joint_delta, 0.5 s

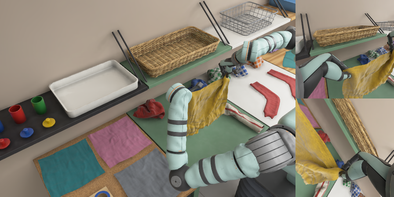R joints 95 46 -64 117 106 -127 123, 472 -63 323, 1 -17 -98, 100 8 0, 0, tips 12 32 105, 16 42 105, 2 37 105. L joints 38 38 5 124 101 -111 89, 470 169 320, -6 -64 -76, -100 9 0, 0, tips 13 -33 105, 21 -38 104, 3 -38 104. Torso joints 237. Base. Camera -129 776 1028, 63 -43 -65, -58 -81 -4

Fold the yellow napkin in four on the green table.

R499501501501500500497501t502516494i500490496m501497498 L500500502499502501498500t502482493i496508496m500504498 B500500500
